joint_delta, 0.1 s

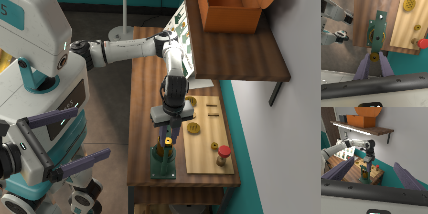R joints 72 55 4 122 -64 86 19, 329 -170 535, 46 85 -27, 87 -49 -7, 128. L joints 100 31 -81 98 -79 103 -161, 444 118 220, 0 0 -100, 76 65 -1, 29. Torso joints 394. Base. Camera 624 -578 1154, -21 65 -73, 93 37 7

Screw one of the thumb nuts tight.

R501500499500499500500500 L499501499499498500500513 B500500500
